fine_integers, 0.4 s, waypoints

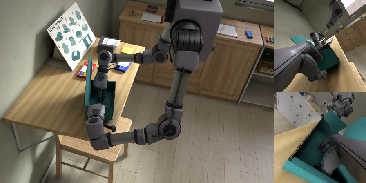R 399 -49 997, 7 1 -100, -1 100 1, 56, tips 15 12 124, 24 83 125, 5 82 125, -11 40 64, -27 38 58. L 370 199 1081, 4 -46 -88, -9 88 -47, 36, tips 15 -21 124, 23 -73 125, 5 -73 125, -11 -40 66, -27 -38 60. Base. Camera 232 1193 2133, -2 -76 -66, -99 -6 10
39873,-4901,99738,-171,30713,157,5554,1467,1171,12387,2375,8273,12509,500,8177,12508,-1137,4036,6415,-2705,3750,5781,37003,19945,108082,-1461,30261,-7491,3620,1493,-2135,12406,2278,-7255,12539,500,-7255,12507,-1133,-4035,6605,-2707,-3772,5958,0,0,0

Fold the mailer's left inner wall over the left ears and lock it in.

39685,-5104,98768,-226,30696,127,5459,1468,1185,12486,2380,8118,12494,500,8105,12477,-1138,4032,6464,-2705,3751,5881,37145,16857,107174,-1541,30288,-7157,4844,1490,-1591,12405,2287,-7799,12540,500,-7805,12507,-1145,-4055,6525,-2708,-3772,5967,-37,98,-7
